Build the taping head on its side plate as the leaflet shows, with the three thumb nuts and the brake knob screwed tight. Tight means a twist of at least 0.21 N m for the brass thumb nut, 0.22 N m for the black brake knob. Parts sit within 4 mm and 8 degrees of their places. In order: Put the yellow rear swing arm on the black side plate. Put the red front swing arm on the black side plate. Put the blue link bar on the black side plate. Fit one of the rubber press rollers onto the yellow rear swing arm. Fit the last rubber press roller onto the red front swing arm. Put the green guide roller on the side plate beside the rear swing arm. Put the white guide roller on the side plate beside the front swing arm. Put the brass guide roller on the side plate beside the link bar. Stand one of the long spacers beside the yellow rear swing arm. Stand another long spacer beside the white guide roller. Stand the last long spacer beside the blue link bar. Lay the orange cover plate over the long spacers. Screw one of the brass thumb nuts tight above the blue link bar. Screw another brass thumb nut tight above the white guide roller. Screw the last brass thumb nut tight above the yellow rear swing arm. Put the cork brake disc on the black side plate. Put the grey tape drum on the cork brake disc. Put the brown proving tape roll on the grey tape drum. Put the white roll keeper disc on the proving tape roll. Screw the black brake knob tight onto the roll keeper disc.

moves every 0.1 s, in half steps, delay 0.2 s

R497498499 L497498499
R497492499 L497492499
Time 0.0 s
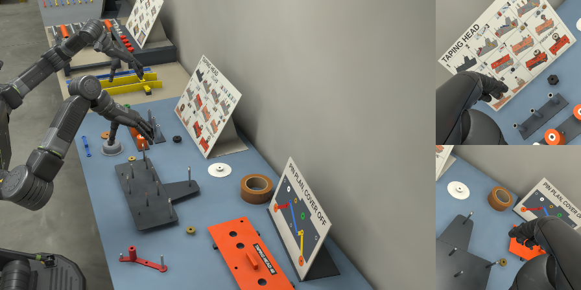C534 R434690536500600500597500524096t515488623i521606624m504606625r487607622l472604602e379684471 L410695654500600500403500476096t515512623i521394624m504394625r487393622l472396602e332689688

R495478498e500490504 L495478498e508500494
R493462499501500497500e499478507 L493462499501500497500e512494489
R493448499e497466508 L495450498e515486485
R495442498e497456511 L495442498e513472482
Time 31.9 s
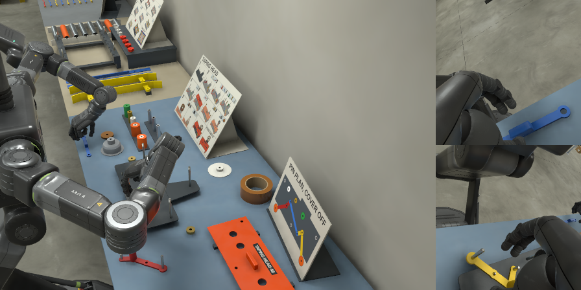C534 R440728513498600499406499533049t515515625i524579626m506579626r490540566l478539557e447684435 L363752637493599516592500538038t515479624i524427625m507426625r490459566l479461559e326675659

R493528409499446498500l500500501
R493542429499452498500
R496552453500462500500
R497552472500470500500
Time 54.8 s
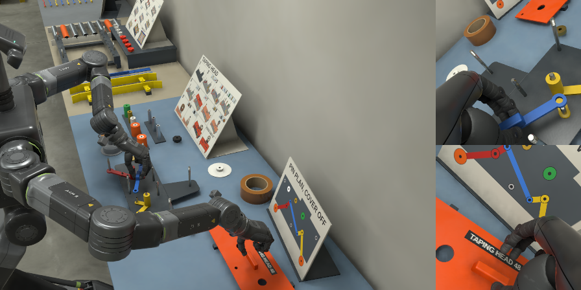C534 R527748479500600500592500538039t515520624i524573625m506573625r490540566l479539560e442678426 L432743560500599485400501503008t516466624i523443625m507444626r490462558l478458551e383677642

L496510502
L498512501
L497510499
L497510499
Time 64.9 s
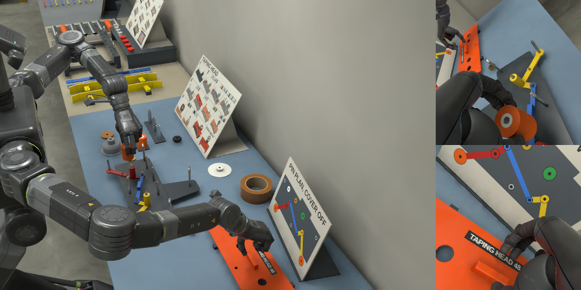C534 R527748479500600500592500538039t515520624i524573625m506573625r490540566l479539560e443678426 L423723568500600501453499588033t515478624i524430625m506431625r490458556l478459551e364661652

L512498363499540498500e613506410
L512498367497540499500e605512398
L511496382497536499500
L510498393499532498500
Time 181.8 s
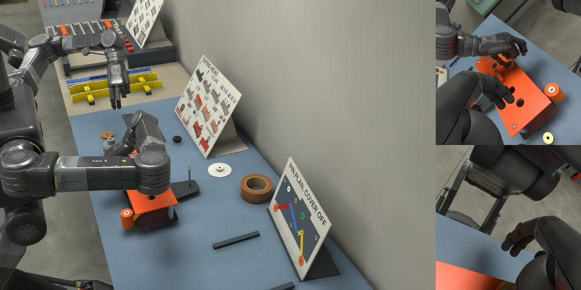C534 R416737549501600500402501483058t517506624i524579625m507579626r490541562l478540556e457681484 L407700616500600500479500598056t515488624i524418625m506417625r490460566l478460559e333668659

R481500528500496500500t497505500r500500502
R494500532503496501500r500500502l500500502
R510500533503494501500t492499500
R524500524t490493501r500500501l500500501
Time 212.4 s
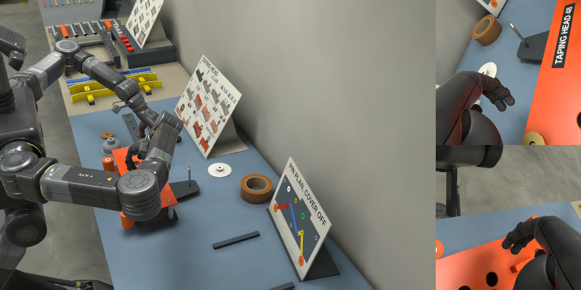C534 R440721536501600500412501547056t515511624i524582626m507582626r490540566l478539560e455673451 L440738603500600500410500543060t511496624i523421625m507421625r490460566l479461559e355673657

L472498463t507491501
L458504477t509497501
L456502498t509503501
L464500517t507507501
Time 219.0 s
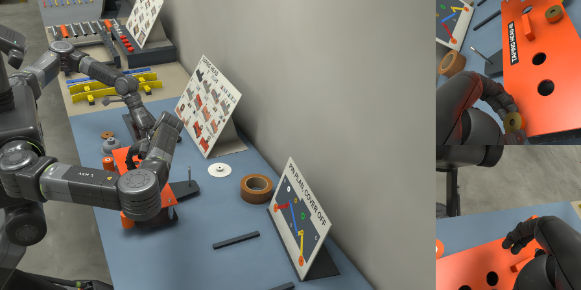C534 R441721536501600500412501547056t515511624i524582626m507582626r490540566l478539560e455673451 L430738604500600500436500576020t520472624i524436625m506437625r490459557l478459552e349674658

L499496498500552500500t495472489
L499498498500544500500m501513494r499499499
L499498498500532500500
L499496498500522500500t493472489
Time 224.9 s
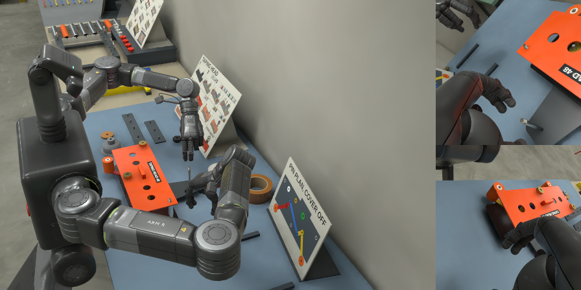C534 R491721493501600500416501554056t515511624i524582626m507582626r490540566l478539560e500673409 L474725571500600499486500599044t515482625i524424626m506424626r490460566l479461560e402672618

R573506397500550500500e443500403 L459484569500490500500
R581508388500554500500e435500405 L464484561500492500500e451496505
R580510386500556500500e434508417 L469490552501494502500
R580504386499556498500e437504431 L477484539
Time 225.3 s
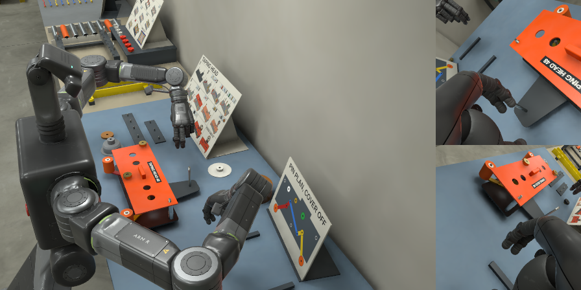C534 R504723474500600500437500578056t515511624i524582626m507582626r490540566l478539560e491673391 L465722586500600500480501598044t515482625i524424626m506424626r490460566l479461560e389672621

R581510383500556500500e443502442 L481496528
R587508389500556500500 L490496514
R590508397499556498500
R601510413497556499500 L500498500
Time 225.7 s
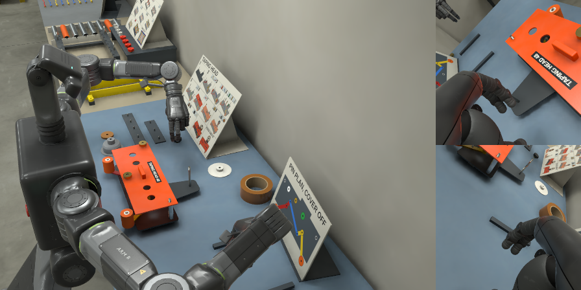C534 R521724451500600500471500596056t515511624i524582626m507582626r490540566l478539560e478675376 L461721593500600500478500598044t515482625i524424626m506424626r490460566l479461560e383672621

R616508433499556498500 L500498500
R627506472500556500500
R631506513499556498500
R627508549499554498500e571496571
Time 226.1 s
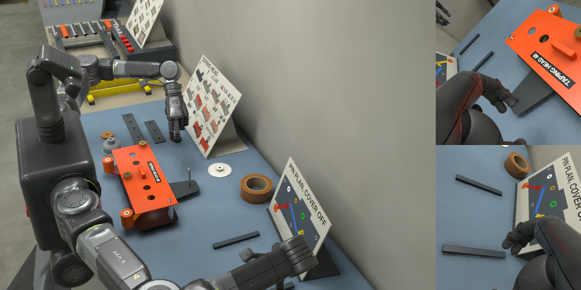C534 R542726435500600500510500599056t515511624i524582626m507582626r490540566l478539560e475675373 L461720593500600500478500598044t515482625i524424626m506424626r490460566l479461560e383672621

R617514568499554498500e567494578
R596534567499552498500
R571560553498546496500
R540578533498538496500
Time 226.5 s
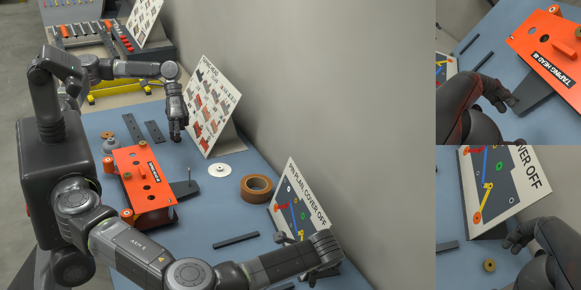C534 R567729443499600500546500589056t515511624i524582626m507582626r490540566l478539560e487675386 L461720593500600500478500598044t515482625i524424626m506424626r490460566l479461560e383672621

R518580518501530497500
R505572509501518497500
R498562505
R497546504
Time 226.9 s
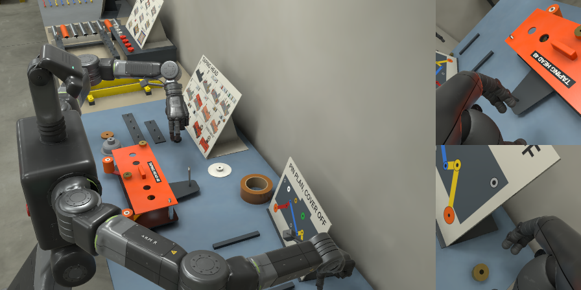C534 R575744449499600500567500574056t515511624i524582626m507582626r490540566l478539560e493679394 L461721593500600500478500598044t515482625i524424626m506424626r490460566l479461560e383672621

R498534501e501510506
R498516501
R498504501
hold
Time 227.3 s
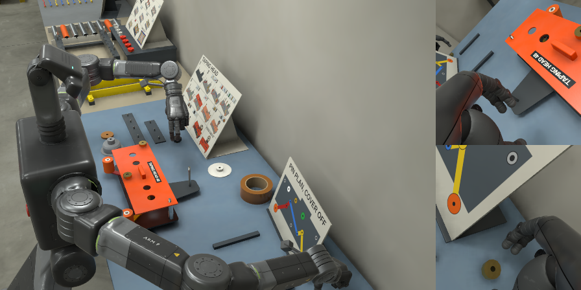C534 R575754449500600500568500574056t515511624i524582626m507582626r490540566l478539560e494683396 L461720593500600500478500598044t515482625i524424626m506424626r490460566l479461560e383672621

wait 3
R496498502 L498498501
hold
L498498501
R498496501
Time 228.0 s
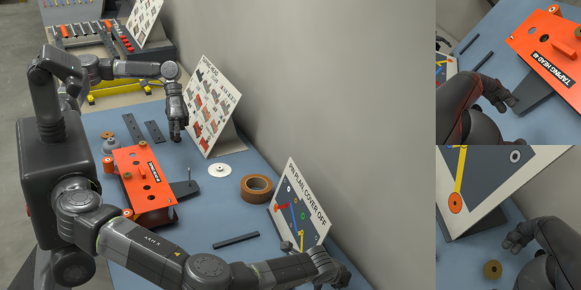C534 R575754449500600500568500574056t515511624i524582626m507582626r490540566l478539560e494683396 L461720593500600500478500598044t515482625i524424626m506424626r490460566l479461560e383672621

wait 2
R501514502t500505500i500495500m500494500
R502528504
R500536504t500505500i500495500m500494500
R500528500t500504500i500494500m500494500
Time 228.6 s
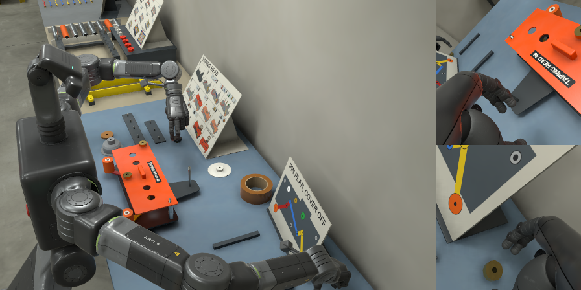C534 R575754450500600500568500574054t515512624i524581626m507581626r490540566l478539560e494684396 L461720593500600500478500598044t515482625i524424626m506424626r490460566l479461560e383672621

R497522499t500504500i500494500m500494500
R497514499t500504500i500493500m500494500
R498506501t500504500i500493500m500494500
Rt500504500i500493500m500494500
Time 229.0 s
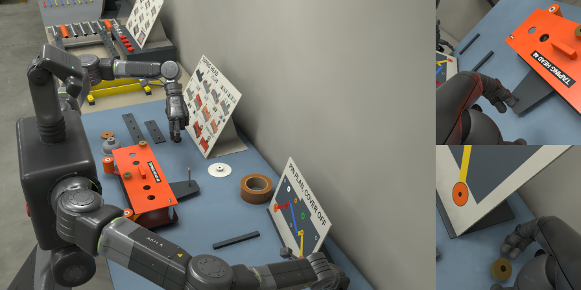C534 R575761450500600500568500574040t515518624i524573626m507572626r490540566l478539560e495687398 L461721593500600500478500598044t515482625i524424626m506424626r490460566l479461560e383672621

Rt500504500i500493500m500494500
Rt500505500i500493500m500494500
Rt500505500i499493500m500494500
Rt500502500i499497499m500498499
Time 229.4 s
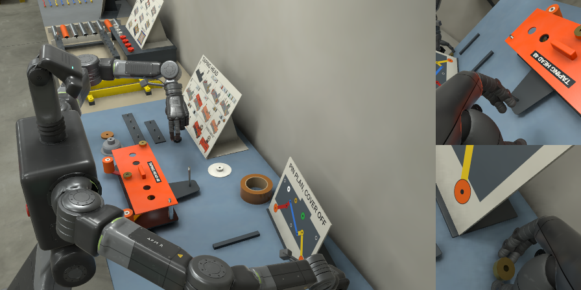C534 R575762450500600500568500574027t515523624i524564626m507565626r490540566l478539560e495688399 L461720594500600500478500598044t515482625i524424626m506424626r490460566l479461560e383672621

Rt500509498i499495498m499497498r500500499l500501499
Rt501516496i499493497m499494497r500500497l501500497
Rt502519495i498491497m499492497l501501497
Rr500500497
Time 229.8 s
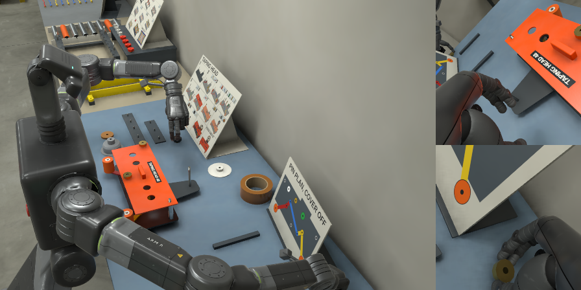C534 R575762450500600500568500574024t515523625i524561626m507562626r490540566l478539560e495688399 L461720594500600500478500598044t515482625i524424626m506424626r490460566l479461560e383672621

Rt502518495i498489496m500491496r500500497l501500498
Rl500500498
Rr500500497l500500498
Lt500501500i500499500m500501499
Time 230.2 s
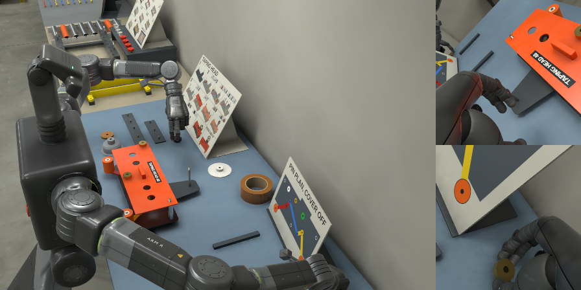C534 R575762450500600500568500574022t515525624i524561626m506561625r490540562l479540556e495688399 L461720593500600500478500598044t515482625i524424626m506424626r490460566l479461560e383672621

Ri498489497m500492497r500501497l500501498 Lt499507501i498491501m500511495
Lt499518501i495483501m499525479
Lt500524499i495476499m500530460
Rr500501498l500501498 Lt500522497i494480497m501518462
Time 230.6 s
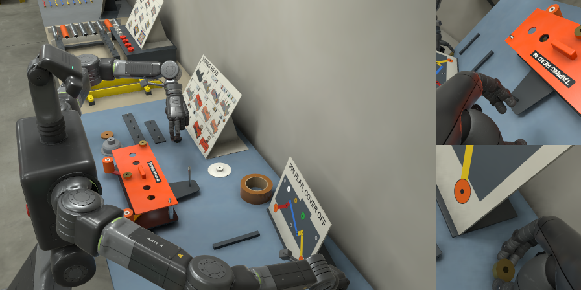C534 R575762450500600500568500574022t515525624i524561626m506561625r490540559l479540554e495688399 L461720593500600500478500598045t515484625i523421626m506427624r490460566l479461560e383672621

Lm501507476
Lm500501489
Rr500501499 Lm500501494
hold
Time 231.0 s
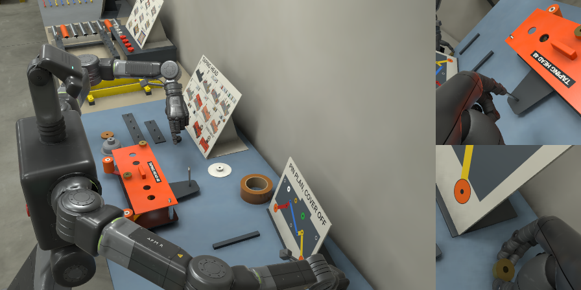C534 R575762450500600500568500574022t515525624i524561626m506561625r490542557l478541552e495688399 L461720593500600500478500598067t515508624i517397625m506456583r490460566l479461560e383672621

hold
hold
hold
R497478499 L481500515498490501500t500494502i499506502
R497456499 L461502529499478503500t500489502i499509502
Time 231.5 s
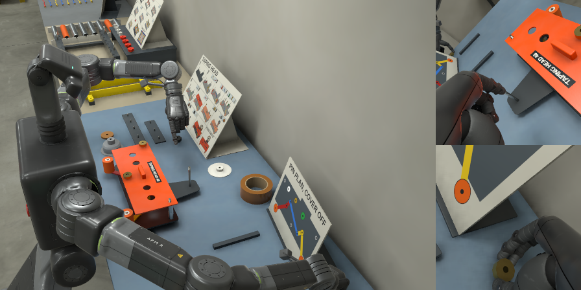C534 R575762450500600500568500574022t515525624i524561626m506561625r490542556l478541551e495688399 L461720593500600500478500598071t515512623i516395624m506457575r490460566l479461560e383672621

R497428499 L439504548498464505500t501491501
R496412500500498500500e497458486 L426504557497456508500t500495500i500504500
R494390497500486500500e494452485 L413506570496448509500t500501500i500499500
R482378491500470500500 L403508578494444510500t500492501i501508501m500500498r500500499l500500499
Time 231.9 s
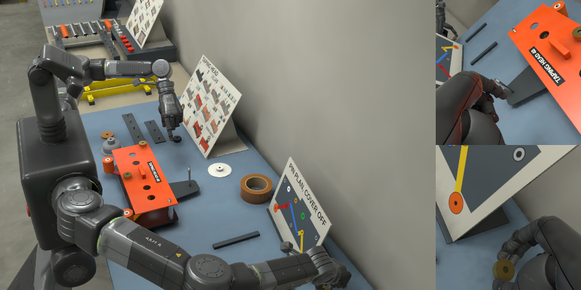C534 R575753450500600500568500574022t515525624i524561626m506561625r490542556l478541551e494685396 L453721600497600499462500592057t515502625i515404626m506457575r490460566l479461560e374673621

R450392470501454502500 L397508583491438509500t500498500i500501500m500500499r500500501l500499500
R414420448501442502500 L393508585491436509500t500496500i500503500r501500500
R387456430501436502500 L390508587491436509500t500487500i500512500m500500498r500500498l500499498e400516455
R374482426501434502500e433498424 L391508586490436507500t500499500i500499500m500500501r500500501l500501500e412518453
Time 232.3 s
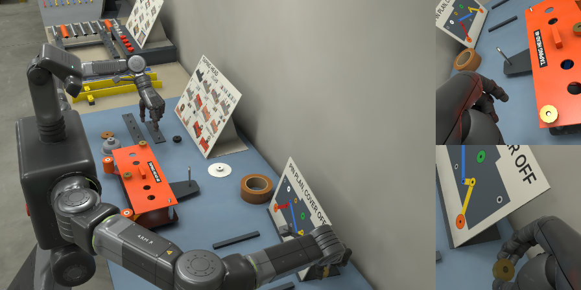C534 R569732447500600500549500587022t515525624i524561626m506561625r490542556l478541551e492677391 L434723616493599492429501570051t515498625i515407626m506457574r490460566l479461559e352675617

R368498429501434502500e432498430 L392508588490436507500t500506499i500495499r500500501l500501501
R367498439501434502500 L392508588489436506500
R360502465499434503500 L391512589488436504500
R359500497499434503500 L392512588489436501500
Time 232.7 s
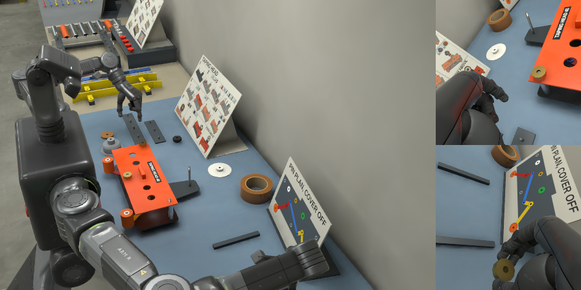C534 R544728433501600500507500600022t515525624i524561626m506561625r490542556l478541551e479676376 L412725632494598481405500533051t515498625i515407626m506457574r490460566l478461560e334679607

R365502539499434503500 L394516587489436501500
R380502574499434503500 L400528581489438501500
R401502604499434503500 L421552566488444499500
R415502623499434503500e571498553 L445576547490450498500
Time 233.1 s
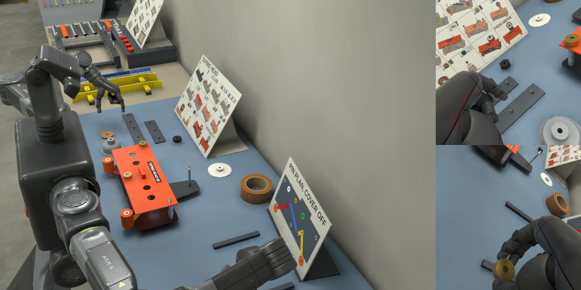C534 R517728434501600500463500593022t515525624i524561626m506561625r490542556l478541551e468676368 L390728649504596473401501488055t515501624i515406625m506457574r490460566l478461560e324679599

R423502630500436504500e586494575 L471586526495460498500
R426500631501436502500 L488584511497472499500
R427500628501436502500 L498570501500486500500
R426500626501436502500 L502558499
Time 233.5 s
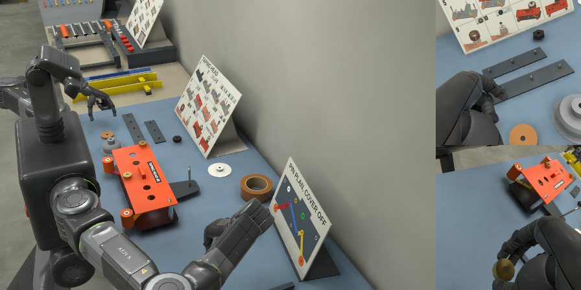C534 R501728455501600499430501572022t515525624i524561626m506561625r490542556l478541551e480676377 L380740657514594469409500460055t515501624i515406625m506457575r490460566l478461560e321682596

R429500627501436502500e583502646 L504544498
R429500627501436502500e571500657 L504532498e506518503
R431500624503438501500e554500668 L502516499
R431500619503440501500e535504671
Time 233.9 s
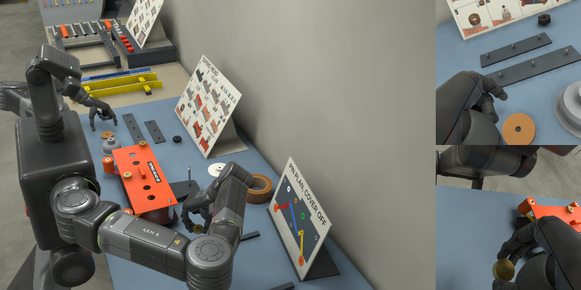C534 R486728481500600499406500535022t515525624i524561626m506561625r490542556l478541551e497677401 L380753658516594470411500454055t515501624i515406625m506457575r490460566l478461560e322685596

R437498609500444500500e517502667
R442498600500450500500e501502657
R450500587500458500500e490502636
R458500571503466501500i498488496m499493497e484502608
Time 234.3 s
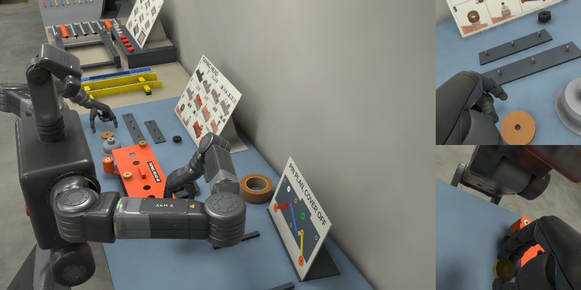C534 R471728507500600499401500489022t515525624i524561626m506561625r490542556l478541551e505677434 L380755658516594470411500454055t515501624i515406625m506457575r490460566l478461560e322686596

R468502555503480501500
R477506542
R486512525
R493514513
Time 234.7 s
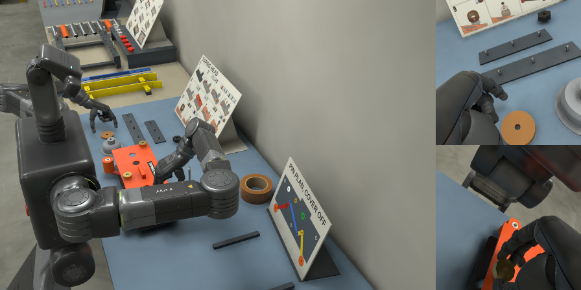C534 R463729521500600500405500469021t515525624i524561626m506561625r490542556l478541551e503677457 L380755658516594470411500454055t515501624i515406625m506457575r490460566l478461560e322687596

R499510503
hold
R502500499
hold
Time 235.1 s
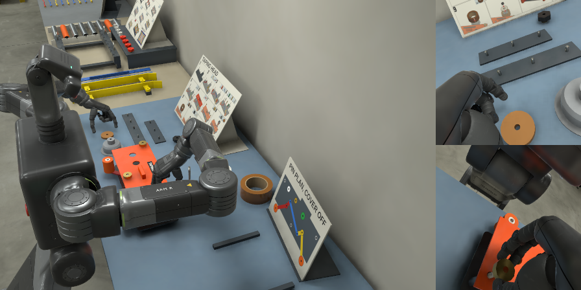C534 R462731524500600500405500470021t515525624i524561626m506561625r490542556l478541551e501679461 L380755658516594470411500454055t515501624i515406625m506457575r490460566l478461560e321687596

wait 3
R505500497 L505498497
hold
hold
L501496497
R501498497
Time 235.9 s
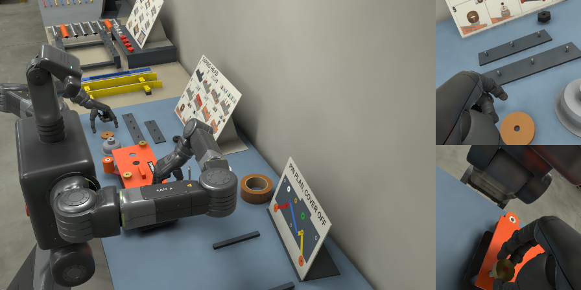C534 R462731524500600500405500470021t515525624i524561626m506561625r490542556l478541551e501679461 L381755658516594470411500454055t515501624i515406625m506457575r490460566l478461560e322687596

hold
R501500497
R502506499499500498500
R500510500
R500510500499500498500
R499510498
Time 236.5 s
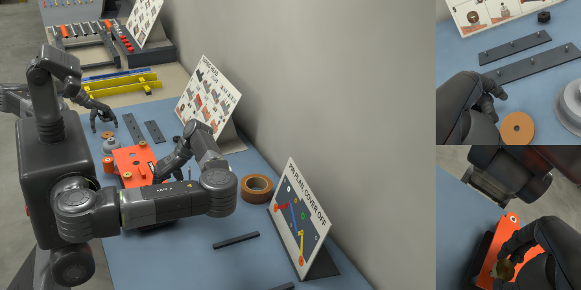C534 R462732524500600500405500470021t515525624i524561626m506561625r490542556l478541551e501679461 L380755658516594470411500454055t515501624i515406625m506457575r490460566l478461560e322686596

R501512497
R501510497m500494498
R502508499500500500500
R502506499
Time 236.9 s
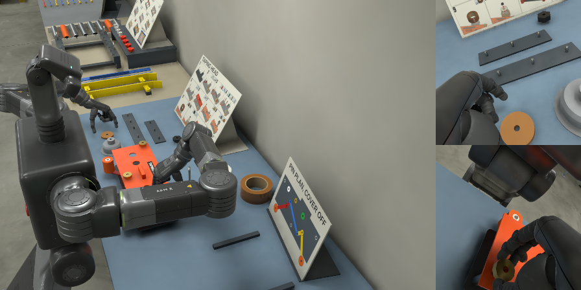C534 R462735524501600499405501470021t515525624i524561626m506561625r490542556l478541551e501681461 L380755658516594470411500454055t515501624i515406625m506457575r490460566l478461560e322686596

R502506499
R502506499
R502510499e498498505
R501512497
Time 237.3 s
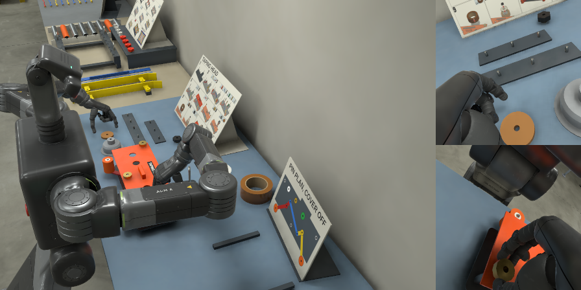C534 R462736524501600499405501470021t515525624i524561626m506562626r490542556l478541551e501682461 L380755658516594470411500454055t515501624i515406625m506457575r490460566l478461560e322686596

R502510499500504500500
R502498499500500500500
hold
hold
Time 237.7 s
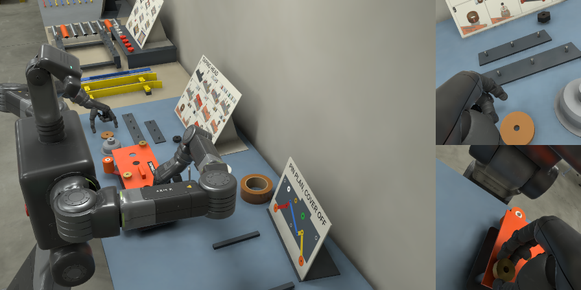C534 R462737524501600499404501471021t515525624i524561626m506561625r490542556l478541551e501681461 L380755658516594470411500454055t515501624i515406625m506457575r490460566l478461560e322686596

hold
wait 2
R502500499500544500500
R502500499500582500500
R503498496501570502500e514498441
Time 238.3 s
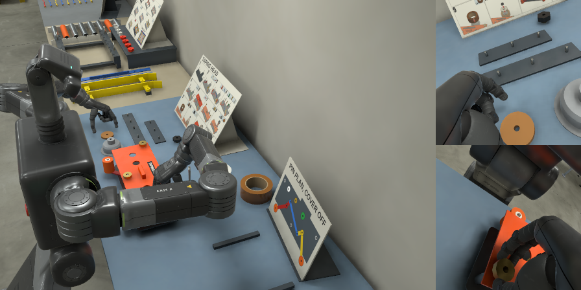C534 R462737524501600499405501470021t515525624i524561626m506561626r490542556l478541551e501682462 L380755658516594470411500454055t515501624i515406625m506457575r490460566l478461560e322686596

hold
hold
hold
Rt505518495i497487495m500492497
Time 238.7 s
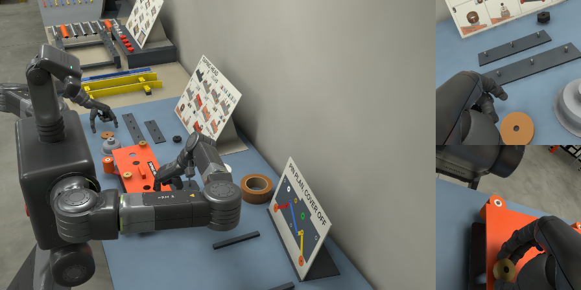C534 R462737524500600499400500509021t513525624i524561626m506562626r490542556l478541551e504682452 L380755657516594470411500454055t515501624i515406625m506457575r490460566l478461560e321686596

R499500498t503509498i499494498m500496499
R497500499t499500500i501500500m500501500
R491500500t500499500i500501500
R482500500502500499500t500499500i500502500m500502500
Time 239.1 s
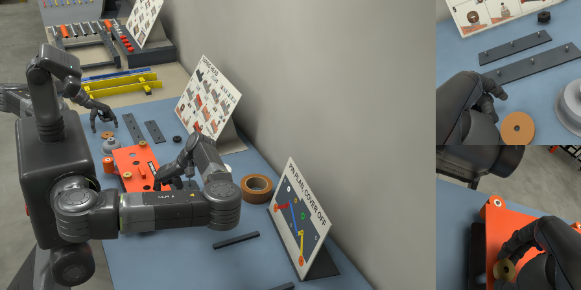C534 R462737524500600499400500509022t513525624i524561626m506562626r490542556l478541551e504682452 L380755658516594470411500454055t515501624i515406625m506457575r490460566l478461560e322686596

R479500502i500503500m500503500
R482500500t500502499i500504500m500504500
R483500493t501500500i500512500m500511500r500500503l500500502
R481500481t502496499i499516499m500514499r500499503l500499503
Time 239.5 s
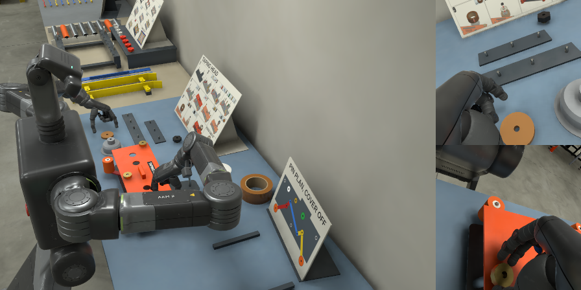C534 R460737525501600500400501509032t513516625i525562626m506564626r490542556l478541551e503682452 L381755658516594470411500454055t515501624i515406625m506457575r490460566l478461560e322686596

R476500476t503498499r500498507l501498506
R471500479t505502500r500499504
R468500494t505505500i500502500l500500503
R469500509t502506500r500500502l500500502
